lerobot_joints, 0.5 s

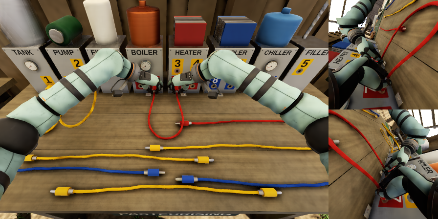R joints 89 45 -53 75 110 -60 -34, 691 -48 47, 39 10 -91, 8 99 15, 7, tips 13 28 105, 15 46 106, 4 50 105. L joints 87 40 -46 70 110 -68 -38, 694 39 45, 38 -13 -91, -2 99 -15, 7, tips 14 -28 104, 18 -46 105, 4 -50 106. Torso joints 113. Base. Head 0 27. Camera 248 0 393, 70 0 -71, 0 -100 0
{"right_j1.pos": 89.0, "right_j2.pos": 45.1, "right_j3.pos": -53.4, "right_j4.pos": 74.9, "right_j5.pos": 109.9, "right_j6.pos": -60.4, "right_j7.pos": -33.9, "right_grip.pos": 9, "right_thumb_x.pos": 13.3, "right_thumb_y.pos": 28.5, "right_thumb_z.pos": 104.7, "right_index_x.pos": 15.5, "right_index_y.pos": 45.8, "right_index_z.pos": 105.6, "right_middle_x.pos": 3.6, "right_middle_y.pos": 50.3, "right_middle_z.pos": 104.9, "left_j1.pos": 86.9, "left_j2.pos": 40.1, "left_j3.pos": -46.2, "left_j4.pos": 70.3, "left_j5.pos": 110.2, "left_j6.pos": -67.7, "left_j7.pos": -37.8, "left_grip.pos": 8, "left_thumb_x.pos": 13.8, "left_thumb_y.pos": -28.3, "left_thumb_z.pos": 104.4, "left_index_x.pos": 18.1, "left_index_y.pos": -45.7, "left_index_z.pos": 105.3, "left_middle_x.pos": 3.6, "left_middle_y.pos": -49.9, "left_middle_z.pos": 105.8, "t1.pos": 113.0, "forward.pos": 0.0, "left.pos": 0.0, "turn_left.pos": 0.0, "pan.pos": 0.0, "tilt.pos": 27.1}

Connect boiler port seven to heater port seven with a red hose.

{"right_j1.pos": 89.5, "right_j2.pos": 42.6, "right_j3.pos": -52.7, "right_j4.pos": 68.8, "right_j5.pos": 111.4, "right_j6.pos": -61.4, "right_j7.pos": -37.7, "right_grip.pos": 0, "right_thumb_x.pos": 16.1, "right_thumb_y.pos": 58.5, "right_thumb_z.pos": 90.7, "right_index_x.pos": 16.5, "right_index_y.pos": 25.8, "right_index_z.pos": 95.6, "right_middle_x.pos": 3.6, "right_middle_y.pos": 40.2, "right_middle_z.pos": 100.9, "left_j1.pos": 87.9, "left_j2.pos": 37.6, "left_j3.pos": -45.4, "left_j4.pos": 63.6, "left_j5.pos": 111.8, "left_j6.pos": -68.8, "left_j7.pos": -42.1, "left_grip.pos": 0, "left_thumb_x.pos": 16.5, "left_thumb_y.pos": -57.3, "left_thumb_z.pos": 90.3, "left_index_x.pos": 16.4, "left_index_y.pos": -25.8, "left_index_z.pos": 95.3, "left_middle_x.pos": 3.6, "left_middle_y.pos": -38.9, "left_middle_z.pos": 100.7, "t1.pos": 112.9, "forward.pos": 0.2, "left.pos": -0.1, "turn_left.pos": 0.0, "pan.pos": 0.1, "tilt.pos": 27.2}
